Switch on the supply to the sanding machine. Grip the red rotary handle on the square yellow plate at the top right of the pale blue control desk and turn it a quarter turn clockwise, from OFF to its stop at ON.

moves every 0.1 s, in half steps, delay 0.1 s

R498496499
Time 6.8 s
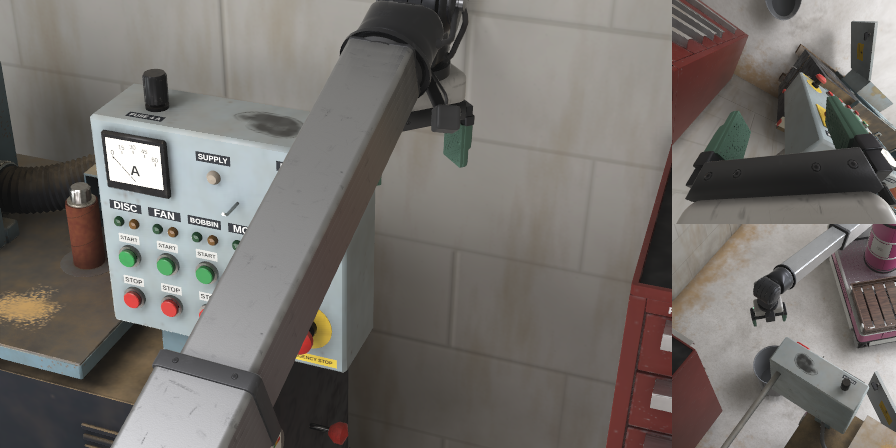C530 R520641523500600500409500459094e511602501

R491496490503500497500
R485498474508500492500
R475498452515500487500
R469500436519500482500
R460500423523500477500
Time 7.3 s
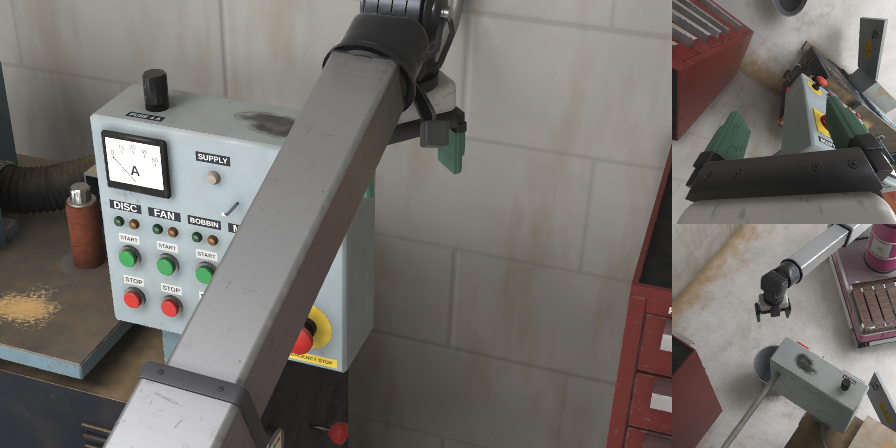C530 R516641514508599508409510460094e503603489

R452504420527500475500
R449508423529498474500
R447512431530496472492
R446514439528494471500
R443516446528494471488
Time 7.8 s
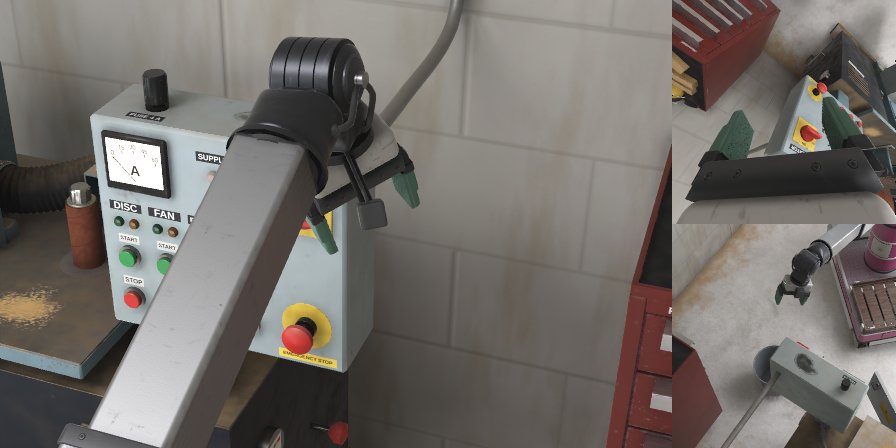C530 R504644496530590532416541464086e482611459

R445518456528492471500
R443520466528490471486
R443522475526488472500
R444524484526488472489
R446526494524486471500
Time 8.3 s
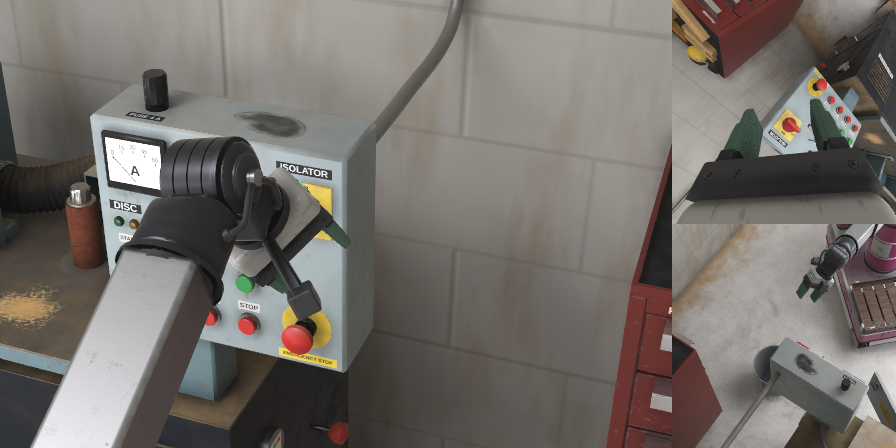C530 R490650488546570555433568470049e461626439

R449528502524486471500
R449528510524484471500
R453526518524484471500
R457526527522484470500
R462524536520482469497
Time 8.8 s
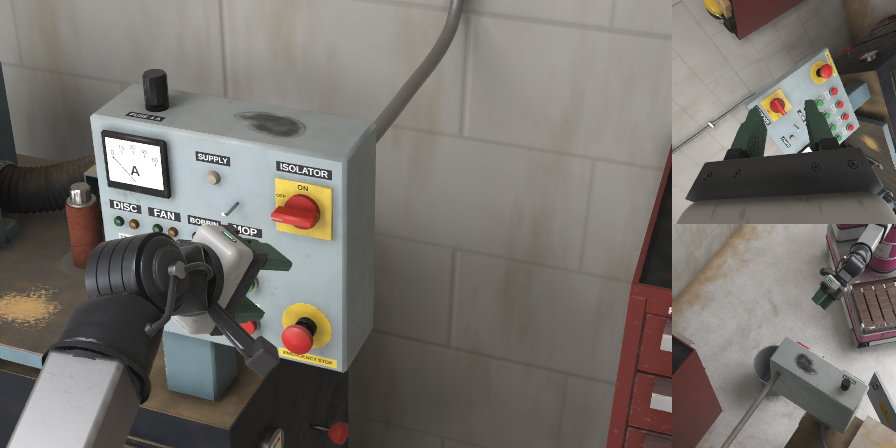C530 R478658491552544573456587479049e448645432

R470524544520482469497
R475520548520482469500
R480518555520480469500
R489514561520480469500
R499508561518482473500
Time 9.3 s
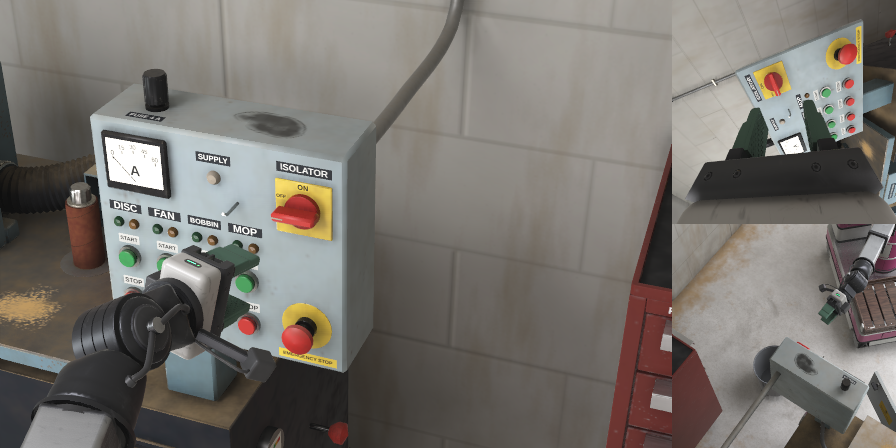C530 R473663504547516587484598490046e445661438

R504504556517484477500
R507500544513488481500
R506500536508490486500
R504496521506494492500
R502496510
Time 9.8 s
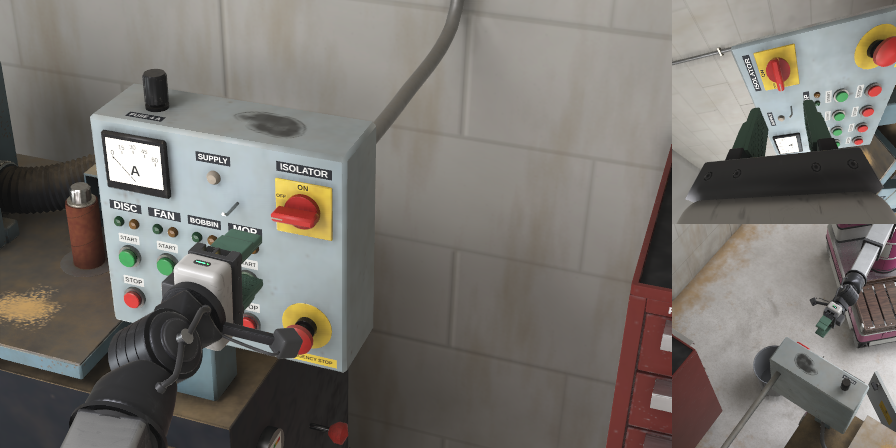C530 R474664515539500592499600500046e450669446

R500498500501500498500
hold
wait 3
R497496501
R497494501
hold
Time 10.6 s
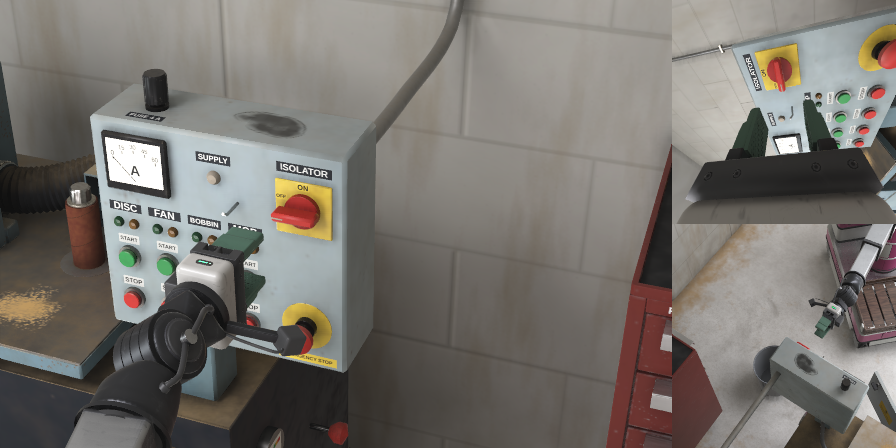C530 R475664515539500592500600500046e450669446

hold
R501498503
R514496517
R530494535
R545494552500498500500
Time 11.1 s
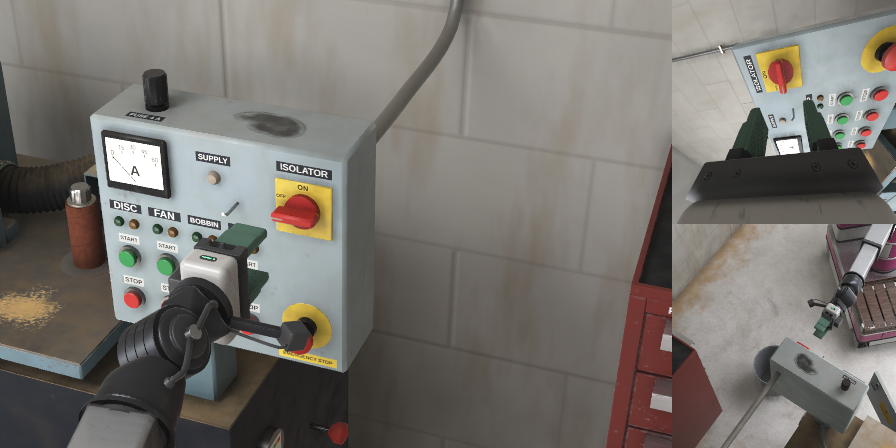C530 R478663518539500592500600500046e453668449

R548494560500498500496
R542494558
R530496550500500500490
R520498539
R511498529500500500492
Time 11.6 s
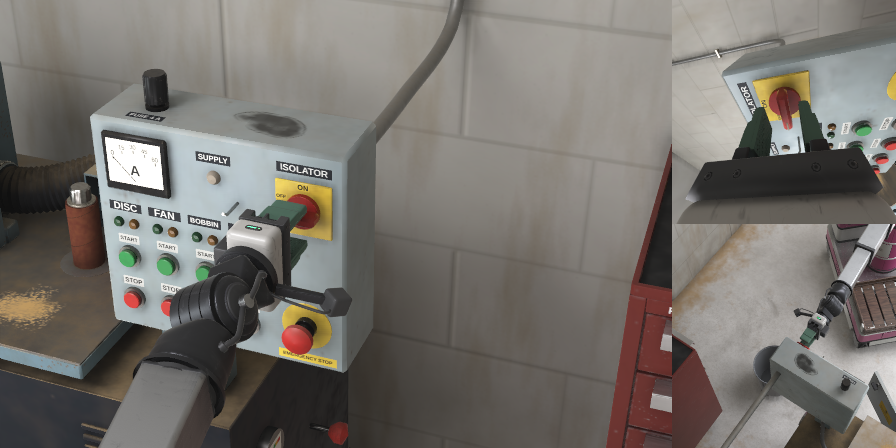C530 R487663532538500593500600500036e462667463

R507498518
R504498511
hold
R497496501500500500472
hold
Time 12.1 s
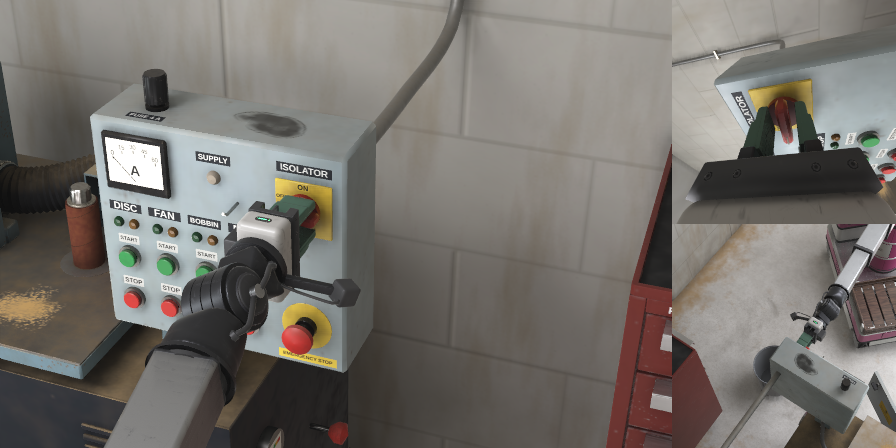C530 R488663534538500593500600500011e464667465

hold
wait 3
R498496499507500514500
R498496499513500530500
R498496499521500551500
R497496501529500568500
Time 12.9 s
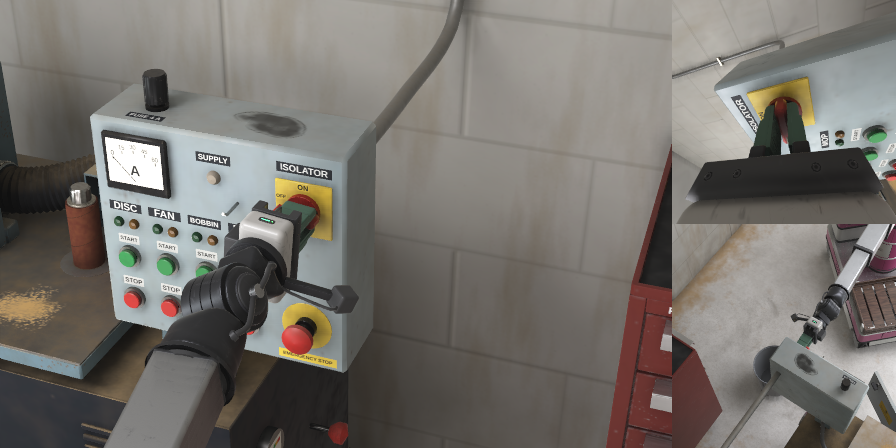C530 R488663534538500593482598507012e464667465

R497496501534500581500
R498494499536500586500
R498494499536500586500
R498494499536500582500
R498492499534500576500
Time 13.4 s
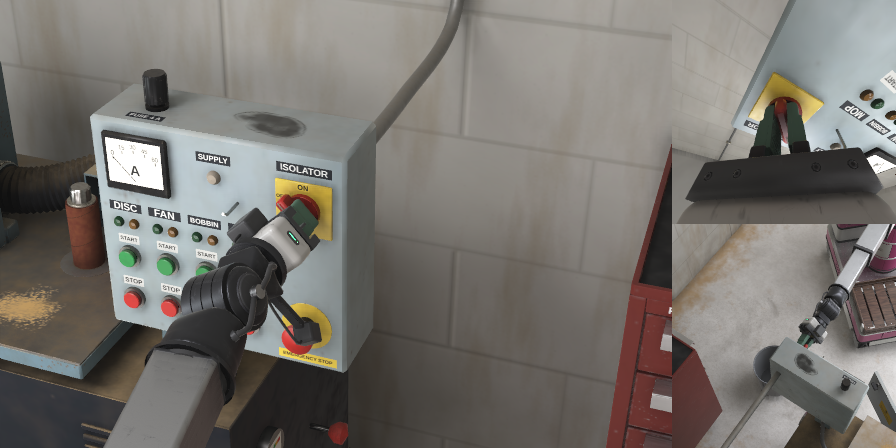C530 R488663535537502593423557530012e464667465

R498492499532500571500
R500492500528502560500
R500492500524502550500
R501492498519502537500
R501492498514502524500
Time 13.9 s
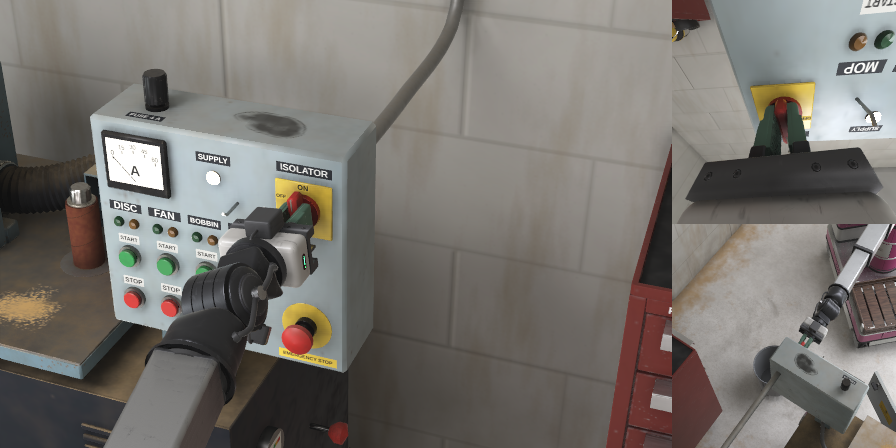C530 R488663535537502593407504537012e464667465

R501492498509502510500
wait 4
R501490498
R503488497
hold
hold
R498496499500500500500
hold
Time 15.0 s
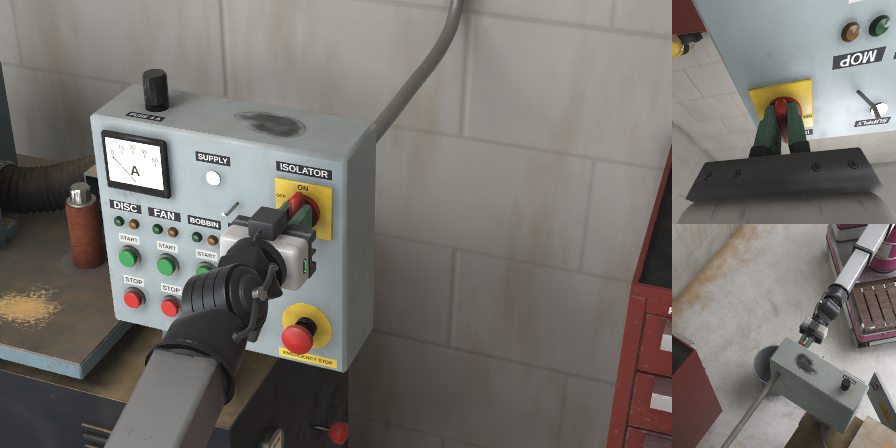C530 R488663535537502593407500537012e464667465

hold
hold
R498496499500500500526
hold
hold
hold
